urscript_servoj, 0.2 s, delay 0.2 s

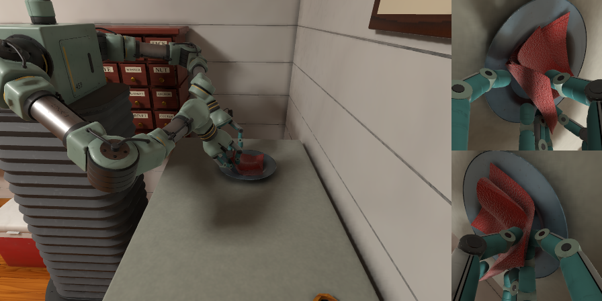R joints 60 29 -73 102 -160 81 47, 580 -50 50, 48 30 -83, -88 7 -48, 0, tips 0 -13 147, 5 2 147, -5 4 147. L joints 83 27 -104 103 -149 64 75, 577 38 60, 48 -28 -83, 87 8 48, 43, tips 0 30 147, 25 -14 146, -26 -15 146. Torso joints 414. Camera 584 -812 500, -3 88 -47, 100 4 1
servoj([1.0458, 0.5051, -1.2777, 1.7874, -2.7845, 1.4181, 0.8281]) # right
rq_move(254) # right
set_thumb([0.000, -0.013, 0.147]) # right
set_index([0.005, 0.002, 0.147]) # right
set_middle([-0.005, 0.004, 0.147]) # right
servoj([1.4454, 0.4766, -1.8221, 1.8003, -2.5932, 1.1109, 1.3057]) # left
rq_move(177) # left
set_thumb([0.000, 0.030, 0.147]) # left
set_index([0.025, -0.014, 0.146]) # left
set_middle([-0.026, -0.015, 0.146]) # left
set_torso([0.414])

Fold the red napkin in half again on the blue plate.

servoj([1.0455, 0.5049, -1.2774, 1.7864, -2.7839, 1.4171, 0.8275]) # right
rq_move(188) # right
set_thumb([0.000, 0.015, 0.128]) # right
set_index([-0.029, -0.017, 0.115]) # right
set_middle([0.029, -0.017, 0.115]) # right
servoj([1.5596, 0.5047, -1.7976, 1.8211, -2.3482, 1.1737, 1.1575]) # left
rq_move(183) # left
set_thumb([0.000, 0.029, 0.146]) # left
set_middle([-0.024, -0.014, 0.146]) # left
